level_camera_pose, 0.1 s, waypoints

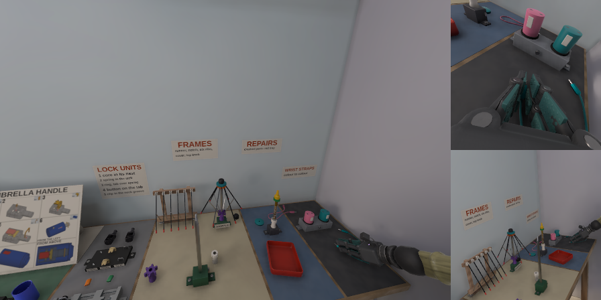R 563 676 555, -39 57 72, 88 0 47, 11. Base. Camera 707, 0 33 94, 100 0 0
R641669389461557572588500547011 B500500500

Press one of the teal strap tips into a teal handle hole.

R641669389462557573588499547000
